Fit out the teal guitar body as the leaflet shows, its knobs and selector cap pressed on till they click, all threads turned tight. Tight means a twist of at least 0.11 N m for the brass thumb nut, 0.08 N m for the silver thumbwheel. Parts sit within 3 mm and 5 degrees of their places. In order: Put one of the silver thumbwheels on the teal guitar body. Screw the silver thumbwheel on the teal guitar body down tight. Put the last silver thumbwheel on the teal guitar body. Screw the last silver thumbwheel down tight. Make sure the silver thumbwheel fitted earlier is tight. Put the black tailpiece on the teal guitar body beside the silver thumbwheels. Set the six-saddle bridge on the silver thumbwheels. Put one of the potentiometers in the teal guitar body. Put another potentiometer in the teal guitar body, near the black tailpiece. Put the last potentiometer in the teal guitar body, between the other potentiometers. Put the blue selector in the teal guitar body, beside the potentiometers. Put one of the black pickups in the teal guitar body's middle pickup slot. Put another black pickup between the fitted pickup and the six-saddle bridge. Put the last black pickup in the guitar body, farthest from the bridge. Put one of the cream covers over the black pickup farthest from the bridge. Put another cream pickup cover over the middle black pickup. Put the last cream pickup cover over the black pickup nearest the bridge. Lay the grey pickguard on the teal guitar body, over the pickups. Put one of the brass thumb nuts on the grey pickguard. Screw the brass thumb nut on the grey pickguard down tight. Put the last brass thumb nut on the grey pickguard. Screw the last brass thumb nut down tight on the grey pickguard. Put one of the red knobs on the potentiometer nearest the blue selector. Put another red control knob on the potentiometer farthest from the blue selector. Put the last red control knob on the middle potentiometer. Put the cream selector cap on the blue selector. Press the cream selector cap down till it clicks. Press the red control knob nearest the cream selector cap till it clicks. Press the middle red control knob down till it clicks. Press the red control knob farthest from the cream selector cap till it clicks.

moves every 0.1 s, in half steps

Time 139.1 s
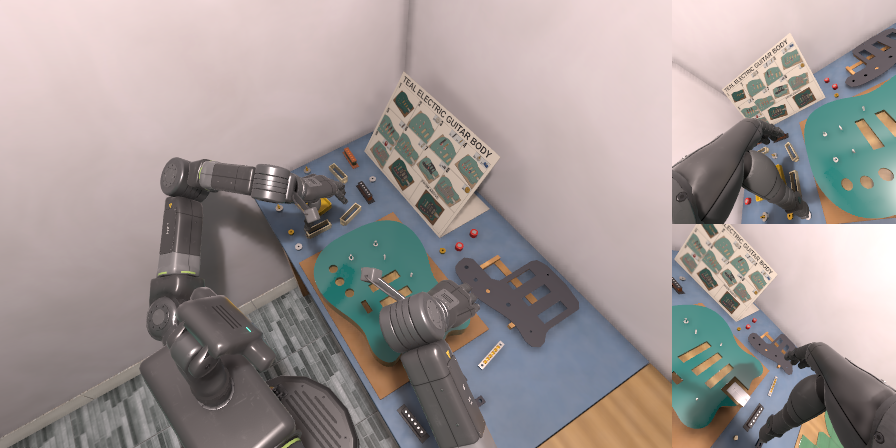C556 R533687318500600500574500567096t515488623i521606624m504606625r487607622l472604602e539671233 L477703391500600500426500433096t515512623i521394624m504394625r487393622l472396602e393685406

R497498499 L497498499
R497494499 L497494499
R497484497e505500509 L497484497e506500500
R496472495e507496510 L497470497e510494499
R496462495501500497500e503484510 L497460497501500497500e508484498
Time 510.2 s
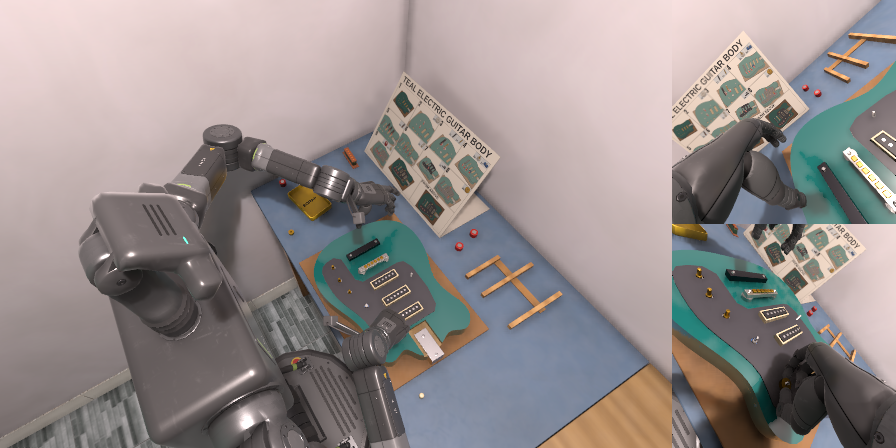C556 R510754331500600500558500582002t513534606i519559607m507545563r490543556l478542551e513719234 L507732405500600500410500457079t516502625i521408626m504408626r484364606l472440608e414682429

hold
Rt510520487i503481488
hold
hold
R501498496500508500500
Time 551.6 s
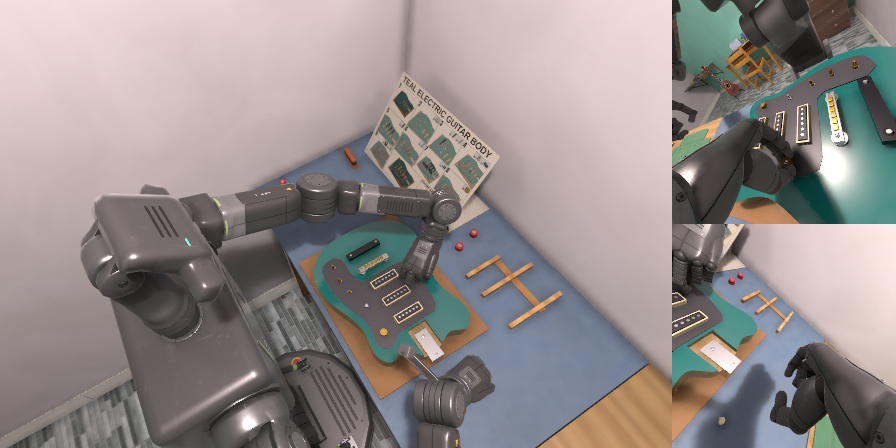C556 R547732298500600500581500558012t518528606i517566607m507544574r490540566l479539560e515698206 L530749370500600500555500584008t516466624i523442625m506443625r490459557l478459552e473687390

L496498501500596500500r500499499
L499496503500570500500
L499496503500542500500
hold
hold
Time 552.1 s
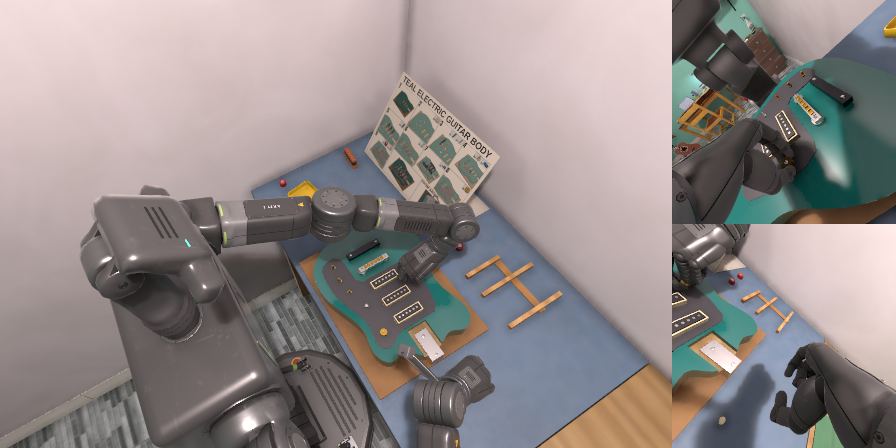C556 R547732297500600500581500558012t518528606i517566607m507544574r490540566l479539560e515698206 L530749370499600499591501542008t516466624i523442625m506443625r490458556l478458551e482681374

hold
L496498501t499488496i499507497m500506497r500499499
Lt500495499i500503499m500503499
Lt500501500i500499500m500499500r500501500
L496498501502496499500m500499500r500501500
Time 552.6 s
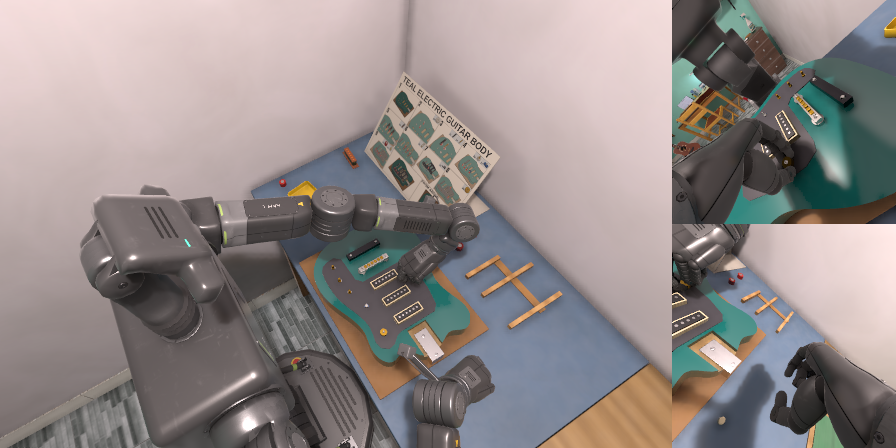C556 R547732297500600500581500558012t518528606i517566607m507544574r490540566l479539560e515698206 L530749370499600500590501543010t515467624i524442625m506442625r490457556l478458551e482681375

L496498501502492499500t500502500i499498500m500498500
L496498501500486500500t500502500i500498500m500498500
L498498501499470498500t500504500i500496500m500496500
L498498501499448498500t500503500
L496498501500420500500t500501500e453518584
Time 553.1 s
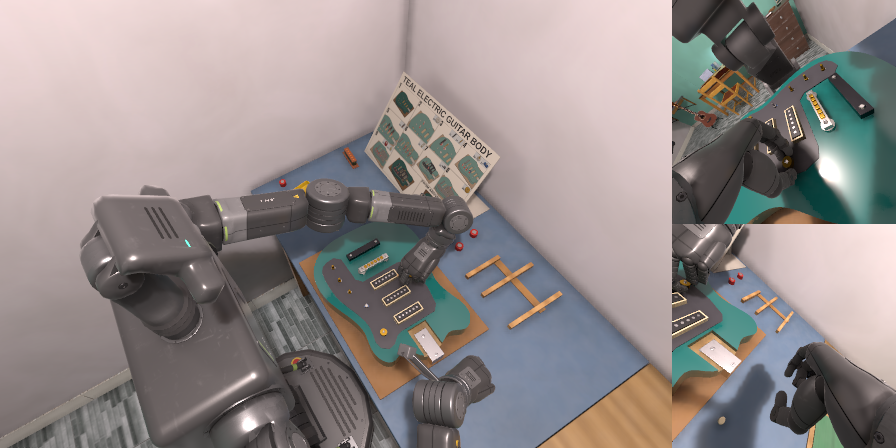C556 R547732297500600500581500558012t518528606i517566607m507544574r490540566l479539560e515698206 L530749370500600500578500563018t515471624i524437625m506437625r490458556l478458551e479683382

L496500501500398500500i500498500m500498500r500500502l500501501
L494498502499386498500i500498500m500498500r500499504l500501503
L496498501499384498500e401536597
L496498501497382499500r500500503l500500503
L497498499497386499500t500501500l500500503
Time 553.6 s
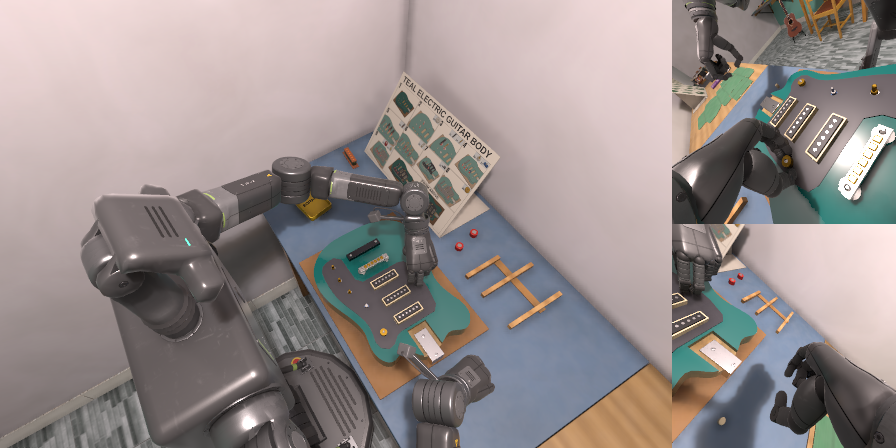C556 R547732298500600500581500558012t518528606i517566607m507544574r490540566l479539560e516698206 L530749370499600501477499597020t515471624i524435625m506435625r490458560l478459555e456691408

L497498499499396498500r500500502l500500502e420510553
L497498497499406498500r500500502
L497500497499410498500l500500502e446524515
L499500496499410498500r500500502e450564487
L499498498500408500500e462576468
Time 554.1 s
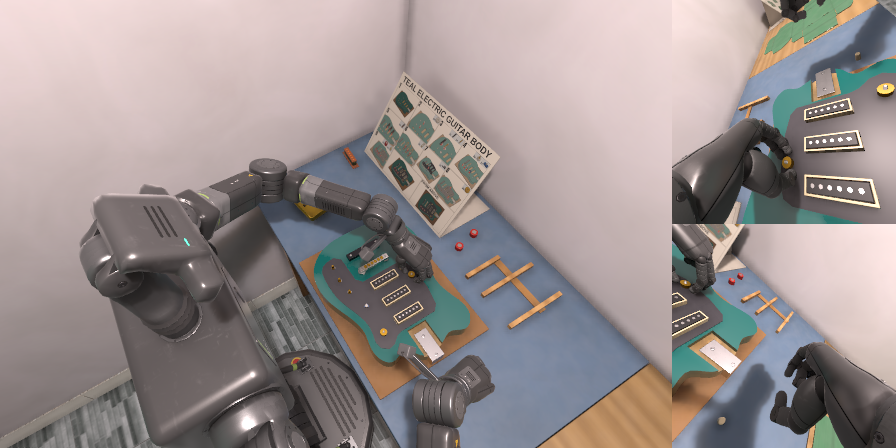C556 R547732298500600500581500558012t518528606i517566607m507544574r490540566l479539560e515698206 L530749370500600500411500546021t515471624i524435625m506435625r490458563l478460558e439698414

L498498501500404500500r500500502l501500501
L499498503500400500500
L500500500500410500500r500501501l501501501
L500500500500426500500r500501501
L498500501502452499500
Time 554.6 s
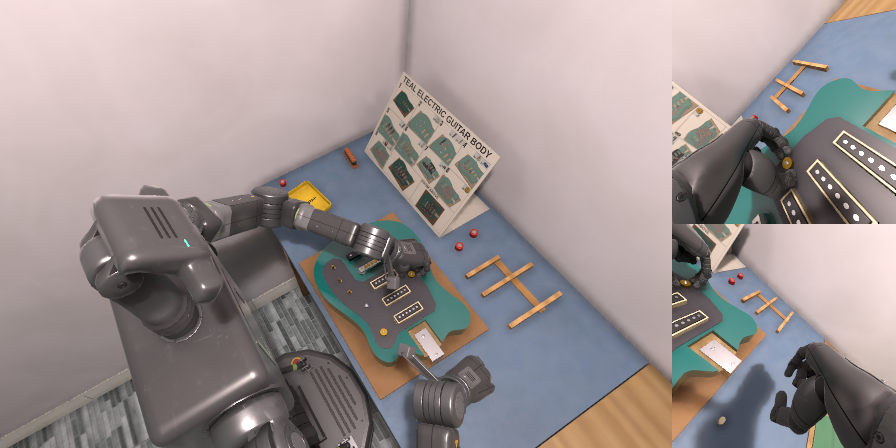C556 R547732297500600500581500558012t518528606i517566607m507544574r490540566l479539560e516698206 L530749370501600499405500470021t515471624i524435625m506435625r490459565l479460559e438712404

Lr500501501l500501501
L498500501501496502500
hold
Lt500501500
Lt500496500i500504500m500505500
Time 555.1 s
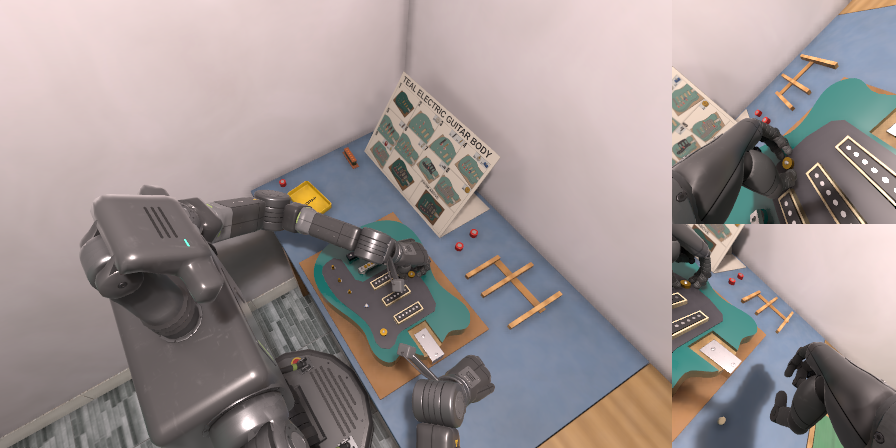C556 R547732298500600500581500558012t518528606i517566607m507544574r490540566l479539560e516698206 L530749370500600500406500466021t515472624i524435625m506435625r490460566l478461560e439713401

hold
L498500501500502500500i500504500m500505500
L498500501500504500500t500497500i500505500m500505500
L497498503500508500500t500502500m500505500
L497498503500514500500i500505500m500500499
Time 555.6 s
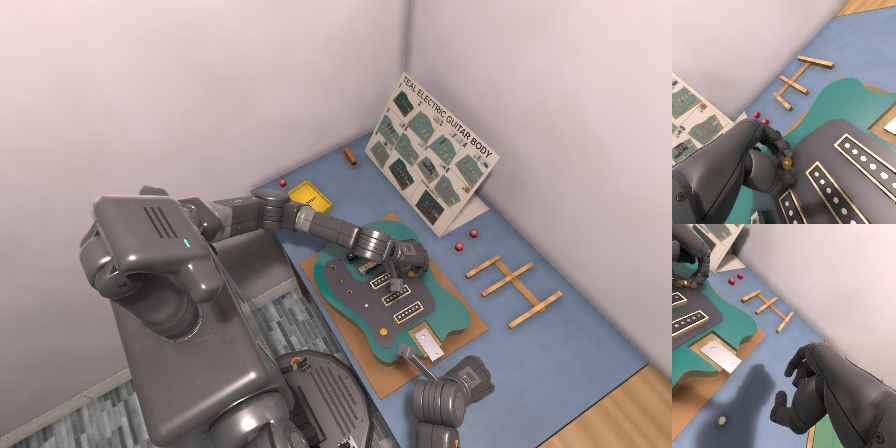C556 R547732297500600500581500558012t518528606i517566607m507544574r490540566l479539560e515698206 L530749370500600500405500469012t515468624i524441625m506441626r490460566l478461560e439713402

L498498501500528500500m500499499
L498500501500544500500t500493499i499503499m500504498l500500499
L496500501500564500500t501487497i499505498m500507498r500500497l501500497
L494500502498584501500t501482495i498507497m499510497
L496500501498594501500i498508497m499508497r500500497l501499497
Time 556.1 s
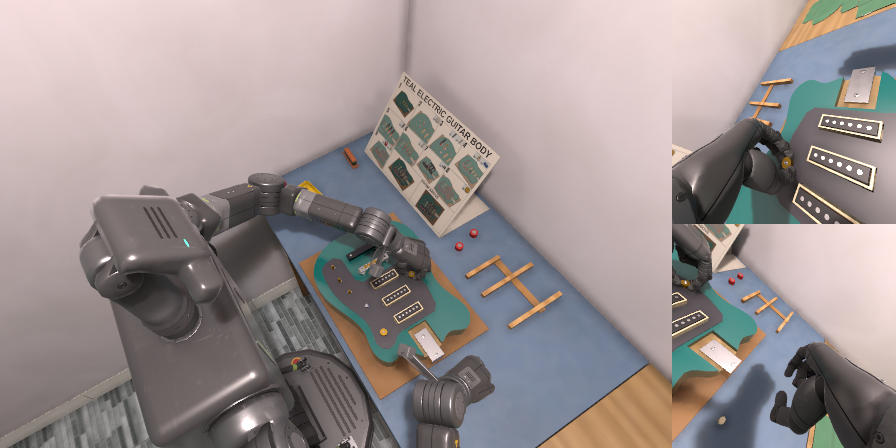C556 R547732297500600500581500558012t518528606i517566607m507544574r490540566l479539560e515698206 L530749369499600500403499525009t516467624i524443625m506442625r490460563l479461557e437706410

L497500503498596501500i498509497m499509496r500500497l501499497
L497500503499594498500e532456515
L499500503499594498500t499485495r500500497l500500498
L499500503498596501500r500500497l500500498
L499500503499600503500
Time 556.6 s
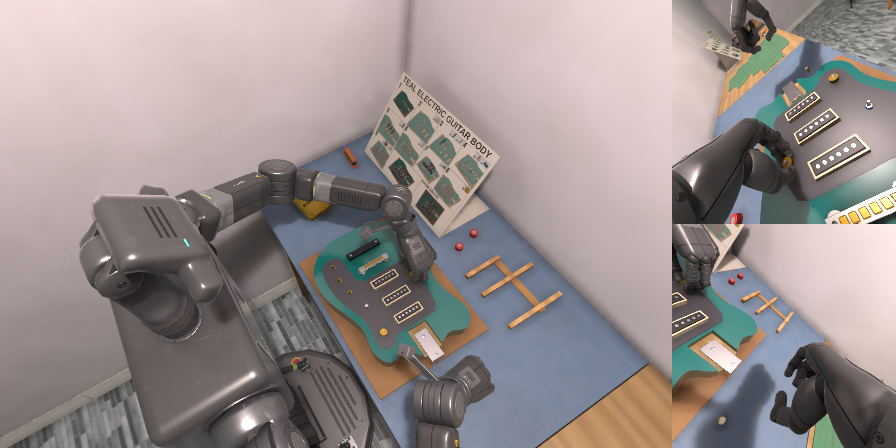C556 R547732297500600500581500558012t518528606i517566607m507544574r490540566l479539560e515698206 L530749370500600500457500590008t517466624i524443626m506444624r491460559l479460554e446696411

L497500503500608500500t498485495i498509496m500506497r500499497l500499498
L496500501500614500500
L496500501501616502500e605454421
L499500503501614502500t498486495m500507497r499499499l500499499
L498500501500616500500e592450393
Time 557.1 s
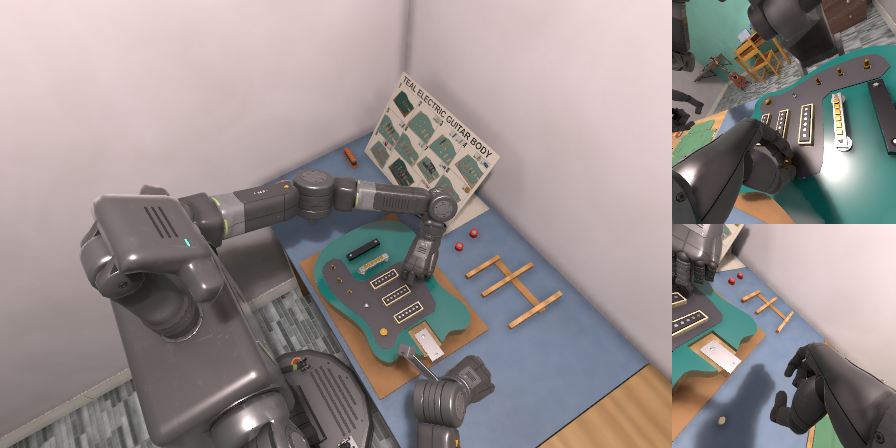C556 R547732297500600500581500558012t518528606i517566607m507544574r490540566l479539560e515698206 L530749370500600499556500583008t517466624i523442625m506444625r490459557l479459552e471687393

L496498501500606500500
L497498503503582501500t497486495r500499499
L497498503503554501500
L497498503502526499500
Lt497488496i499509497m500507497
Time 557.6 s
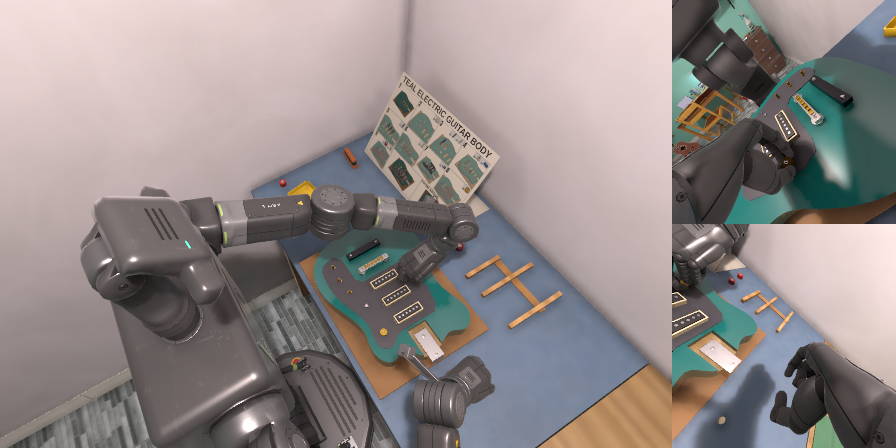C556 R547732297500600500581500558012t518528606i517566607m507544574r490540566l479539560e516698206 L530749370500600500591500542008t515466624i523442625m506443625r490458556l478459551e482681376

Lt498490497i499508498m500506498r500499500
Lt498488496i499508497m500507497
L498498501t499493498i499504499m500504498
Lt501499500i499500500m500501500r500501500
Lt501501500i499498500m500499500
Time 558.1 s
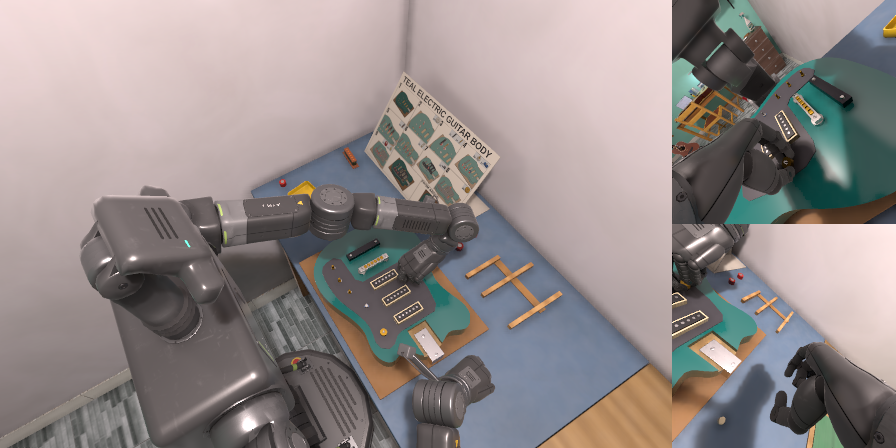C556 R547732297500600500581500558012t518528606i517566607m507544574r490540566l479539560e516698206 L530749370500600500591500542009t514467624i524442625m506442625r490457556l478459551e482681376

L498498501500498500500t501501500i500498500m500499500
L498500501500494500500t500502499i500498499m500498499
L498498501500490500500t500502500i500498500m500498500
L496498501500480500500t500504500i500496500m500496500
L496498501500462500500t500502500i500496500e485502538
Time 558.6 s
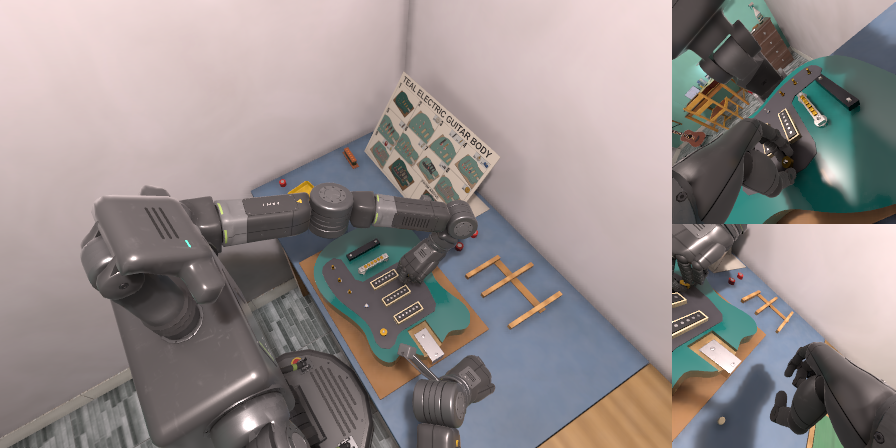C556 R547732297500600500581500558012t518528606i517566607m507544574r490540566l479539560e516698206 L530749370500600500585500553017t515470624i524438625m506438625r490458556l478459551e481682377

L496500501500438500500
L496500501500410500500m500498500
L496500501499392498500
L496500501499384498500e404534606
L496498499499384498500i500501500
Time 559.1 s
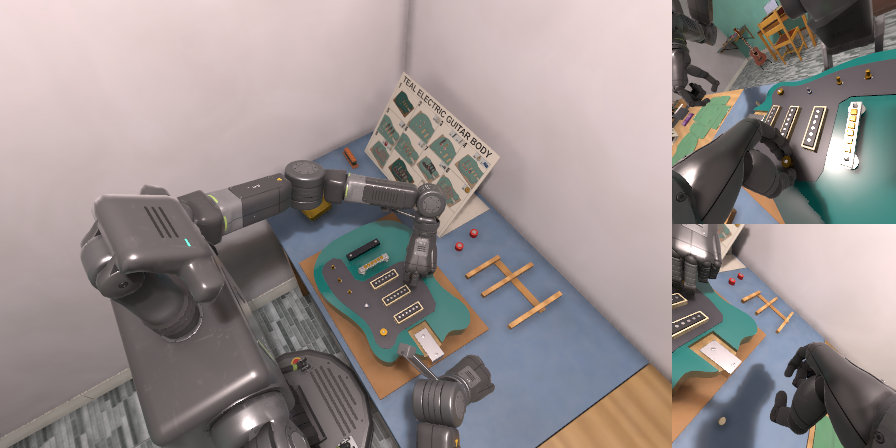C556 R547732298500600500581500558012t518528606i517566607m507544574r490540566l479539560e516698206 L530749370499600501512499599020t515470624i524436625m506436625r490458556l478459551e465688401

L496500499499386498500
L497500499499392498500e413514563
L497498499499402498500i500499500m500499500r500500502l500501501
L497498499499410498500
L497500499497414499500m500499500e451530511
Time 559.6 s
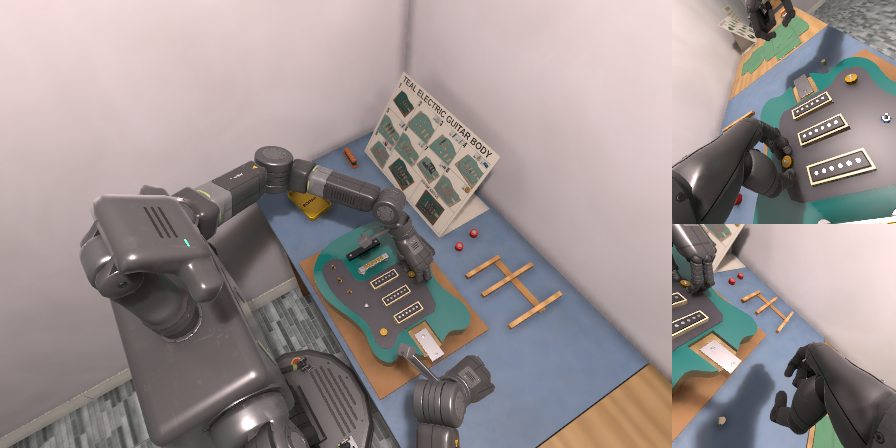C556 R547732297500600500581500558012t518528606i517566607m507544574r490540566l479539560e516698206 L530749370500600501428499570020t515471624i524436625m506435625r490458558l478460552e445690416

L499500496497412499500r500501504l501501502e453570484
L499498498500410500500r500501505l501501505e459592458
L499498503502402499500t500501501
L499500503502398499500e498564446
L500498500500410500500m501500500r500500502l500500502
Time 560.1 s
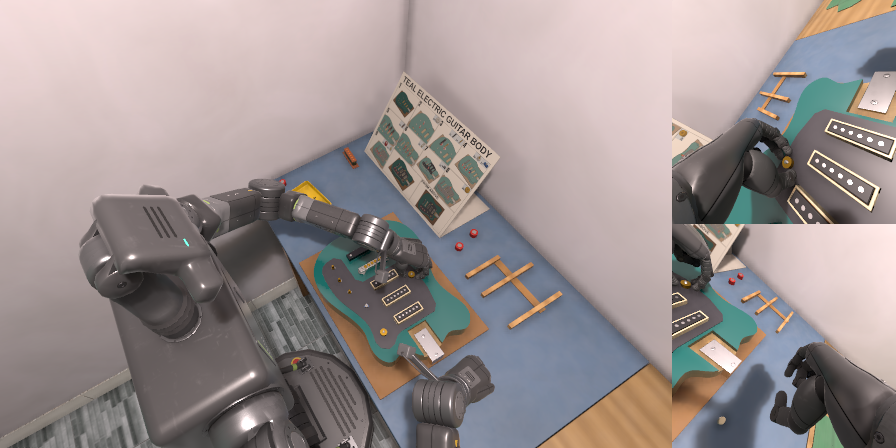C556 R547732297500600500581500558012t518528606i517566607m507544574r490540566l479539560e515698206 L530749370500600500400500491021t514471624i524436625m506435625r490459563l479461557e437709407

L500498500500430500500i500499500l500500502
L499500503502458499500r500500502
L498500501501484502500
L497500503501496502500r500501501l500500501
Lr500501501
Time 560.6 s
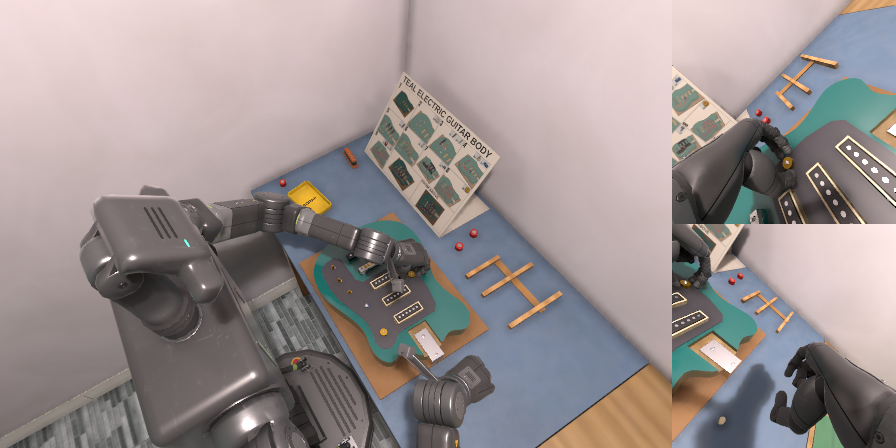C556 R547732297500600500581500558012t518528606i517566607m507544574r490540566l479539560e516698206 L530749370500600500406500465022t515471624i524435625m507435625r490460565l479461559e439714401

L498500501
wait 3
L498500501
Lt501501500
hold
hold
Lt501496500i500503500m500504500
L498500501500502500500
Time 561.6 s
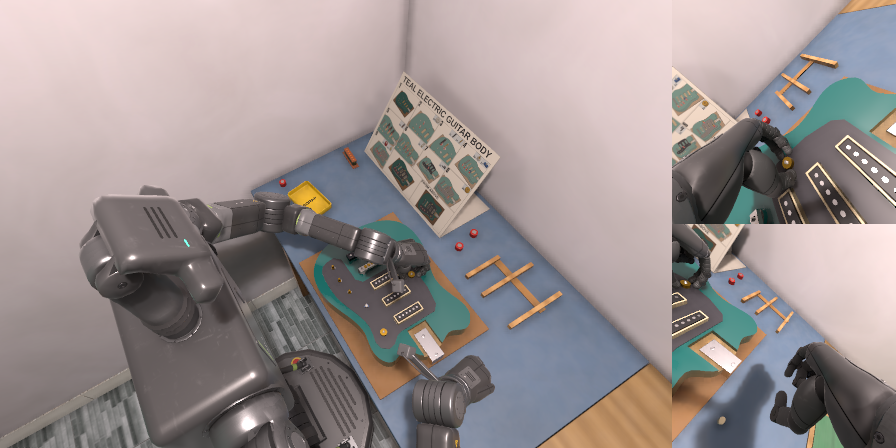C556 R547732297500600500581500558012t518528606i517566607m507544574r490540566l479539560e516698206 L530749370500600500406500466019t514471624i524436625m507437625r490460566l479461559e439714401

L498500501500504500500t500495500i500503500m500504500
L498500501500506500500t501494500i500504500m500505500
L500500500500510500500
L501500502499518498500t501494500i500504501m499500500
L499502503499534498500t501498500i500504501m500499500
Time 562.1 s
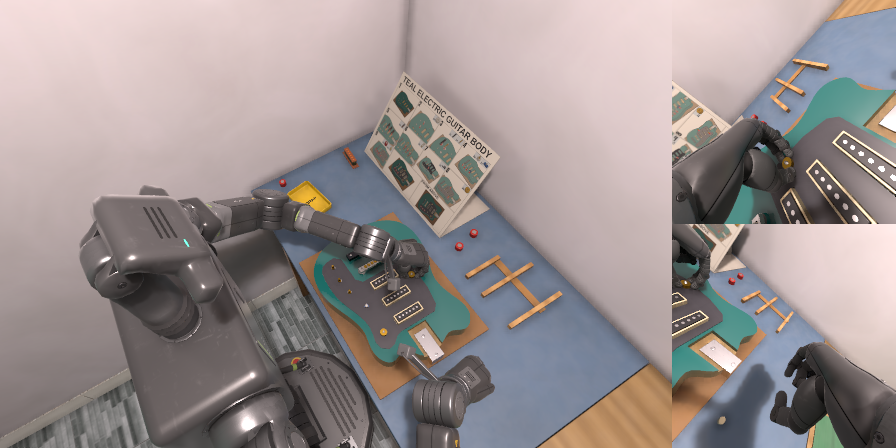C556 R547732297500600500581500558012t518528606i517566607m507544574r490540566l479539560e516698206 L530749369500600500403500474012t515468625i524441625m506441626r490460566l479461559e438713402

L498502501500552500500t500498499i500505500
L499502503500574500500i500507499
L499502503500590500500t500491497i499504498m500504498
L497502505500594500500t501484495i498505497m499507497r500500497l500500498
L498502507498594501500t500479493i498506497m499509496l501500497
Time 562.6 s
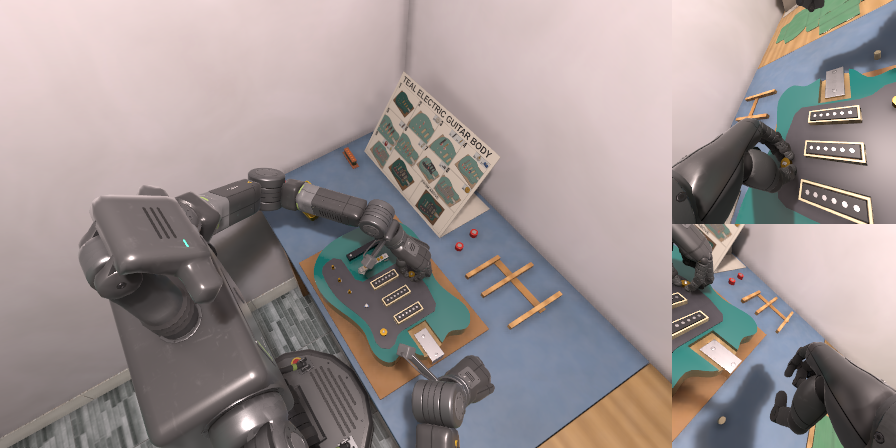C556 R547732297500600500581500558012t518528606i517566607m507544574r490540566l479539560e515698206 L530749369499600501412499548007t518464624i523445625m506440625r490460564l478461558e438703412

L500500506497594499500t498481494i498507497e537458509
L502500506497594499500t497483494r500500497l501499497
L504500505499596498500i498508497
L503500503499602498500t495485494r500500497l500500498
L503500503499612498500r500500497l500500498
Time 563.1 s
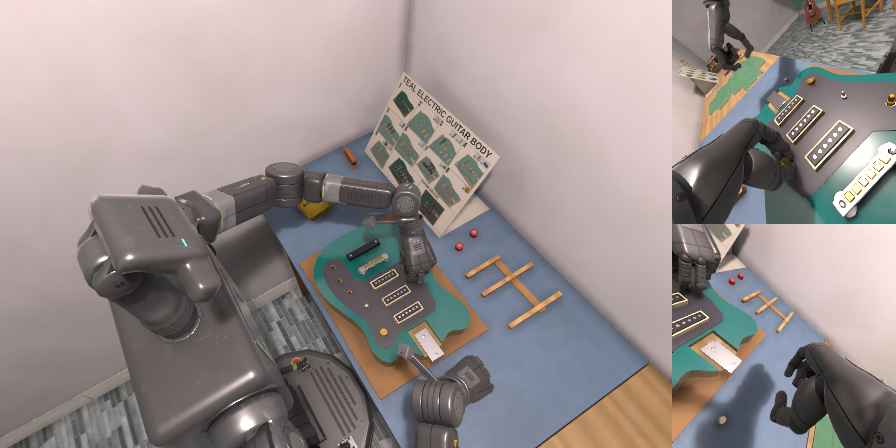C556 R547732297500600500581500558012t518528606i517566607m507544574r490540566l479539560e515697206 L529749370500600501473499596005t520463624i523445625m506440625r491460561l479460555e452696408

L503500501498616501500e603458429
L504500501500616500500t493485495r500499497l500499498
L504500501500616500500
L501500497500614500500e587450391
L501500497500596500500t492486494i499508497m500509496r499499499l500499499
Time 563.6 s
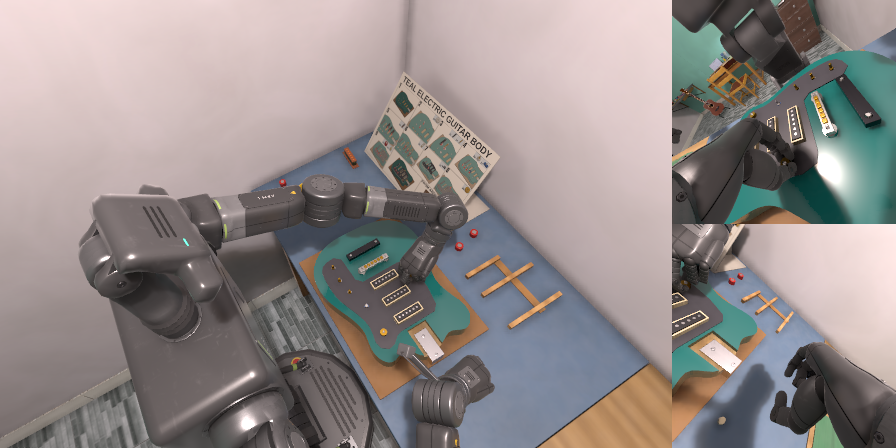C556 R547732298500600500581500558012t518528606i517566607m507544574r490540566l479539560e515698206 L530749370500600501571500571005t519463624i523445625m506440625r491459557l479459552e477684386

L501500497498572501500
L499498496498544501500
Li498506497r500498499l500500499
hold
hold
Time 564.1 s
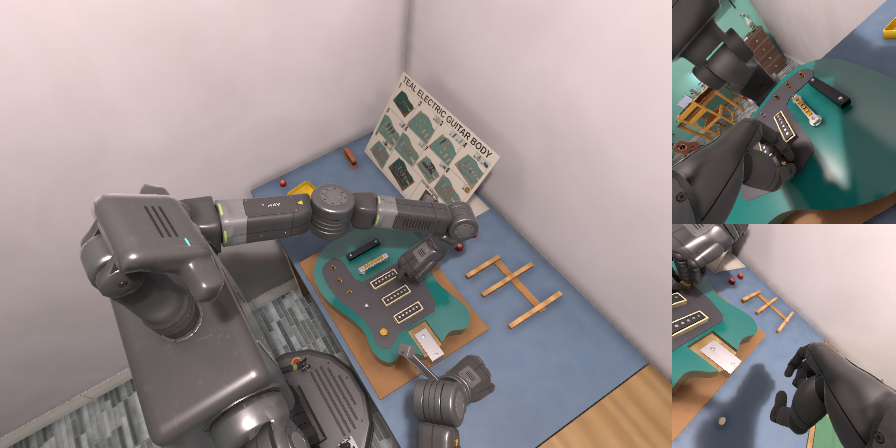C556 R547732298500600500581500558012t518528606i517566607m507544574r490540566l479539560e515698206 L530749371499600500590500543005t517463624i523446624m506439625r490457556l478458551e482681376

Lt495487496i499504499m500509497
L498500494t498495499i500502500m500504499
Lt500501500i501500500m500499500r500501500
L498500494499498498500i500499500
L498500494500492500500t500502499i500498499m500498499
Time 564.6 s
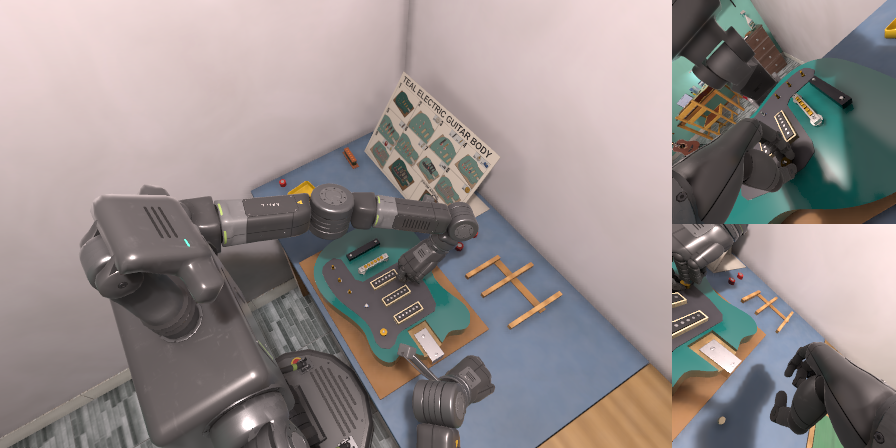C556 R547732297500600500581500558012t518528606i517566607m507544574r490540566l479539560e515698206 L530749370500600501590500544008t518465624i524444625m506438625r490458556l478459551e482681376

L499500496498486501500t499502500i499498500m500498500
L497500497498470501500t499505500i500495500m500495500r500500501l500500501
L497500497499448498500t497507500i500492500r500500503l500500503
L497500499499420498500t497507500i499491500m500499500r500501504l500501503e453520589
L496500501500396500500t496507500r500502507l501502506
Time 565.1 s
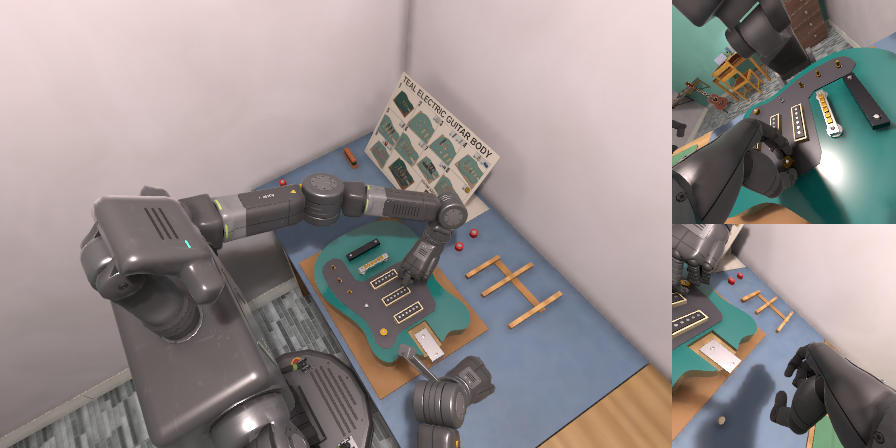C556 R547732297500600500581500558012t518528606i517566607m507544574r490540566l479539560e515698206 L530749370500600501559500581022t516472624i523435625m506434625r490459559l478459554e476684387

L494500502500386500500t498502501i500498501m501501501l500501503
L496500501499382498500t500499501r500501504l500500503e399534599
L496500501499382498500t502494499m500501500r500500503l501501503
L496502499497384499500t502489497i500503499m500504498r500499500l501500501
L497502499497394499500t501489497i499504499r500500497l501500498e419510555
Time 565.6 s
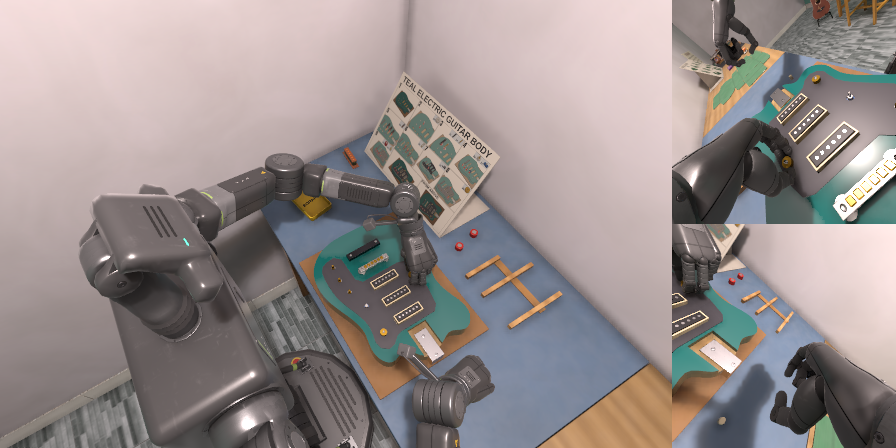C556 R547732298500600500581500558012t518528606i517566607m507544574r490540566l479539560e515697206 L530749370499600501459499591015t515467623i524437625m506437624r490460565l479461558e452691411

L498500501499406498500t500503501i500499501m500498501r500500501l500500501
L497500497499414498500t500506502i500497501e449520518
L498500494499414498500t501507502i501496501r500500502e451558490
L499500498500412500500i501496501r500500501e457588463
L498502501500406500500m500499500e472588450
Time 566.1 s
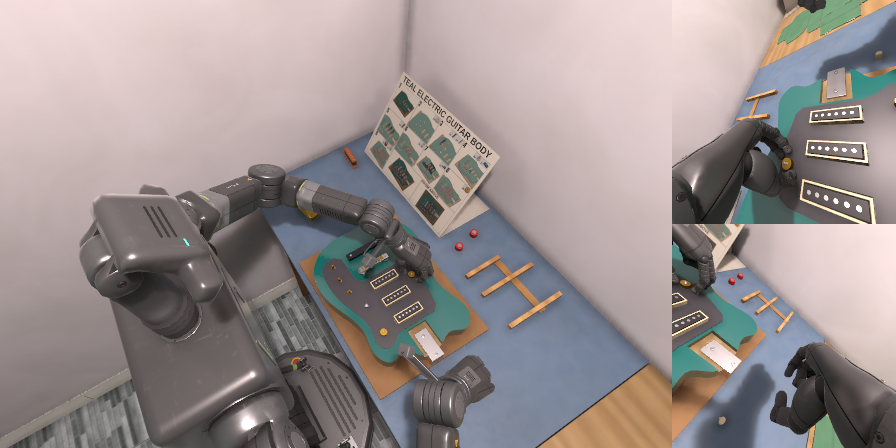C556 R547732297500600500581500558012t518528606i517566607m507544574r490540566l479539560e515698206 L530749369500600500408500540023t515472625i524434626m506435626r490460566l479461559e438701413

L499502503500398500500i499500500
L499502503502406499500i500501500
L499500503502424499500
L498500501500448500500t501500500
L499500503501476502500
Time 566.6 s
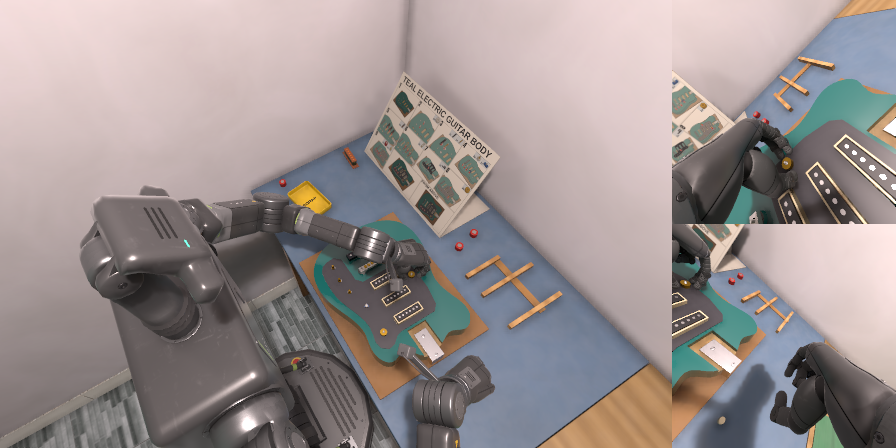C556 R547732297500600500581500558012t518528606i517566607m507544574r490540566l479539560e516698206 L530749369500600499406500466024t515473625i524435626m506434625r490460566l479461559e438714401

Lt500499500
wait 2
L498500501t500499500
Lt500495500i500504500m500503500
Lt500493500i500506500m500505500
Li500507500m500505500
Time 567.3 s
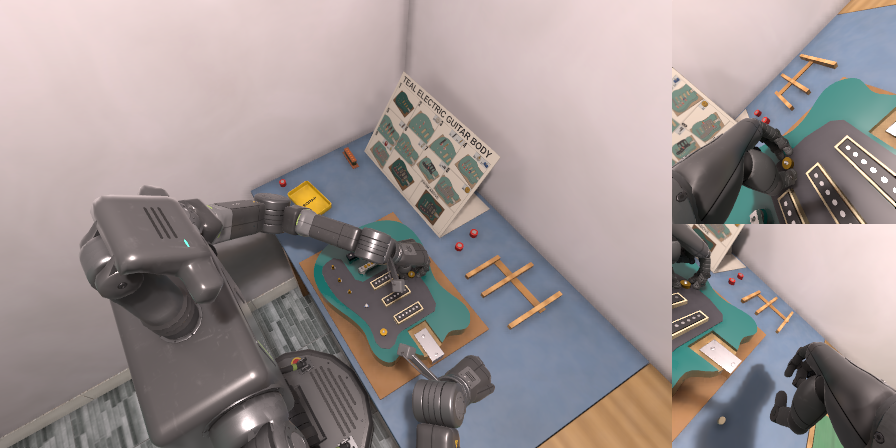C556 R547732297500600500581500558012t518528606i517566607m507544574r490540566l479539560e516698206 L530749370499600500406499466020t515471625i524436626m506435625r490460566l479461559e439714400

L498502501500502500500t500493500i499507500m500505500
L499502503500506500500t500497499i499507499m500505499
L499502503500512500500t500498499i500507499m500503500
L499502503500518500500t500491497i499504498m500503498
L497502503500534500500t501484495i499506497m500505497r500500497l500500498
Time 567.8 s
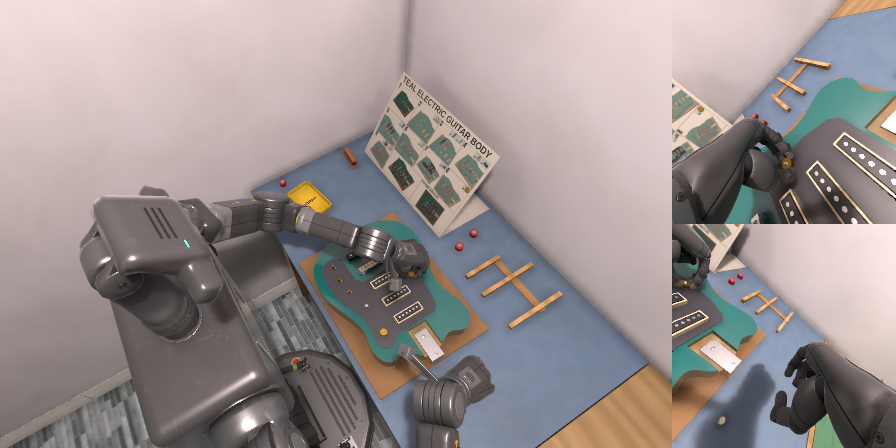C556 R547732297500600500581500558012t518528606i517566607m507544574r490540566l479539560e516698206 L530749369499600500404499474010t515468625i524445626m506441626r490460566l479461559e439713402

L496502501499550498500t501478493i498507497m499507497l501500497
L497502503499568498500i498508497m499507497
L499500503500584500500t500481493r500500497l501499497
L501502502500590500500t500482494i498509497
L501502502498590501500
